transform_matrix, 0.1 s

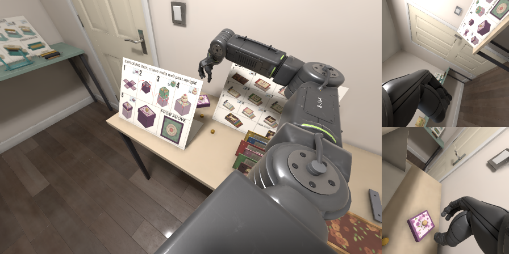R 527 -523 192, -3 -14 -99, 98 -19 0, 35, tips 13 15 104, 20 63 105, 5 63 105, -8 33 56, -18 33 50. L 409 405 202, 55 1 -84, -70 55 -45, 0, tips 18 -36 68, 15 -37 103, 5 -36 63, -9 -34 56, -18 -32 50. Base. Head -42 48. Camera 111 -53 536, 50 -45 -74, -67 -74 0
right matrix: 0.191 0.981 -0.029 0.527 0.971 -0.193 -0.142 -0.523 -0.145 -0.001 -0.989 0.192; gripper: 0.035; thumb: 0.013 0.015 0.104; index: 0.020 0.063 0.105; middle: 0.005 0.063 0.105; ring: -0.008 0.033 0.056; little: -0.018 0.033 0.050
left matrix: -0.454 -0.705 0.545 0.409 -0.837 0.547 0.010 0.405 -0.305 -0.452 -0.838 0.202; gripper: 0.000; thumb: 0.018 -0.036 0.068; index: 0.015 -0.037 0.103; middle: 0.005 -0.036 0.063; ring: -0.009 -0.034 0.056; little: -0.018 -0.032 0.050
base: 0.000 0.000 0.000
head: -0.732 0.837

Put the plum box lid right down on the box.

right matrix: 0.256 0.965 -0.051 0.559 0.949 -0.261 -0.176 -0.541 -0.184 -0.003 -0.983 0.147; gripper: 0.034; thumb: 0.012 0.015 0.105; index: 0.019 0.062 0.105
left matrix: -0.454 -0.704 0.546 0.409 -0.837 0.547 0.009 0.405 -0.305 -0.453 -0.838 0.202; thumb: 0.018 -0.037 0.068; index: 0.015 -0.038 0.104; ring: -0.009 -0.033 0.056
